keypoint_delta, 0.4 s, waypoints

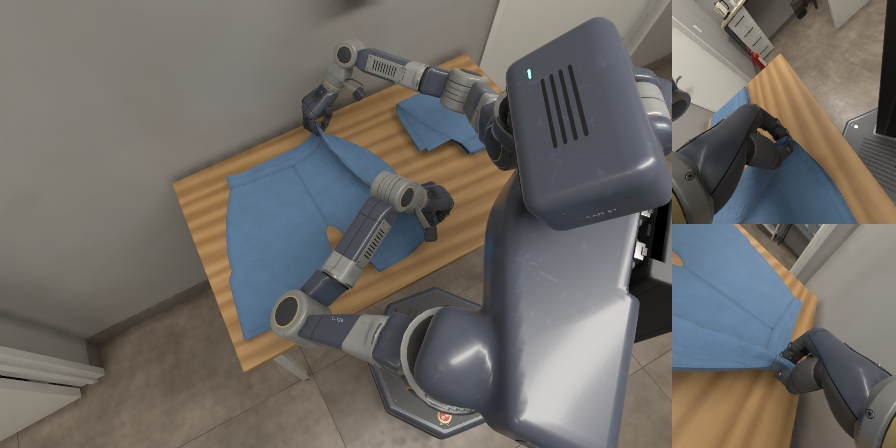R -111 927 783, -1 100 -1, -89 -1 -46, 1, tips 17 42 123, 22 58 126, 3 58 126, -12 48 122, -27 50 109. L 171 882 447, 0 100 0, -89 0 -45, 0, tips 17 -42 123, 21 -56 126, 8 -56 126, -13 -49 121, -28 -50 109. Base. Camera 1794, -6 89 45, 100 7 0

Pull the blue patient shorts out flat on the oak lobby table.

R486479494490499495498498499t504538477i497472486m502484492r500500500l500501500 L473455487495500497495501497t505464477i498525488m497514493r500501500l500499500 B500500500
